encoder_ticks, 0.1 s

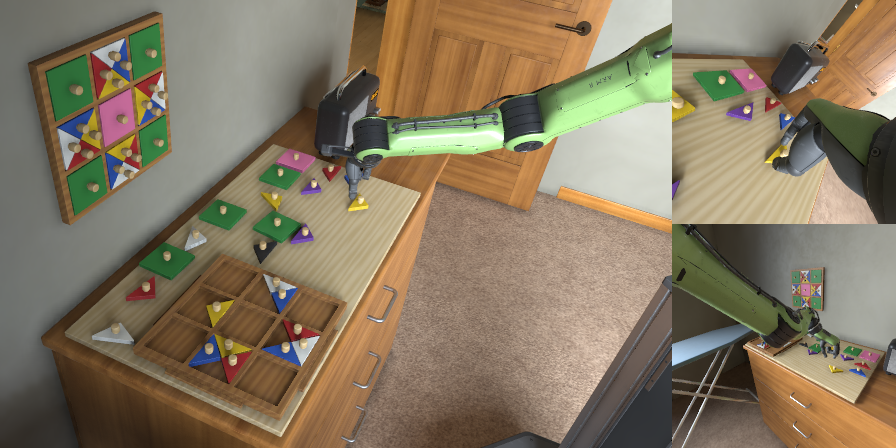R joints 14 40 61 -89 100, 380 -602 76, -3 -3 -100, -43 -90 4, 13, tips 15 27 125, 15 66 126, 6 44 74, -10 40 66. Torso joints 877. Base. Camera 911 337 802, -37 -70 -61, -91 39 11
2211,2504,2740,1039,3187,13,15,27,125,15,66,126,6,44,74,-10,40,66,877,0,0,2048

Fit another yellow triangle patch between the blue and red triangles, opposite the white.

2216,2501,2736,1039,3185,13,15,27,125,15,66,126,6,44,73,-10,40,66,877,-14,0,2022
